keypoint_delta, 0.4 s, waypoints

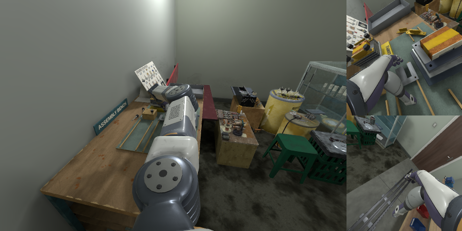R 570 282 -19, 0 100 0, 99 0 12, 96, tips 15 -12 123, 21 106 124, 4 106 125, -13 107 122, -28 104 102. L -29 505 821, 17 97 -17, -21 -14 -97, 96, tips 15 18 120, 21 -112 121, 4 -112 122, -12 -113 118, -28 -110 98. Base. Head 83 31. Camera 557, 0 52 85, 100 0 0

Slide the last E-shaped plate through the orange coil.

L499516500499498497499500497t500500500i500500500r500500500l500500500 B500500500
